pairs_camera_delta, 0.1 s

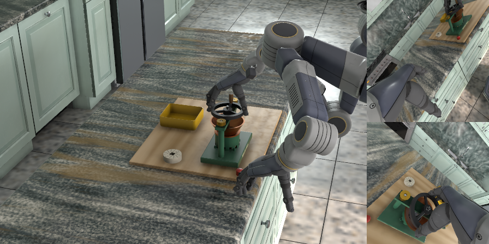R 138 -38 1809, 2 88 47, -95 -13 28, 96, tips 15 -9 124, 21 105 124, 4 104 125, -13 100 122, -28 100 105. L 191 170 1325, 3 88 47, 73 31 -61, 96, tips 15 12 123, 21 -105 124, 4 -106 125, -13 -107 122, -28 -104 102. Base. Camera 1865, -3 -88 -47

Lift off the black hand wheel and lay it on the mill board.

R: position x=+0 y=+1 z=+1 rotation rx=+0.0 ry=+0.1 rz=-0.1 grip=-12 thumb thumb_x=+1 thumb_y=+35 thumb_z=+4 index index_x=-1 index_y=-21 index_z=+4 middle middle_x=+1 middle_y=-14 middle_z=+0 ring ring_x=+0 ring_y=-4 ring_z=+0 little little_x=+1 little_y=-3 little_z=+2 | L: position x=+0 y=+0 z=+0 thumb thumb_x=+0 thumb_y=+0 thumb_z=+0 index index_x=+0 index_y=+0 index_z=+0 | base forward=+0 left=+0 turn_left=+0.0
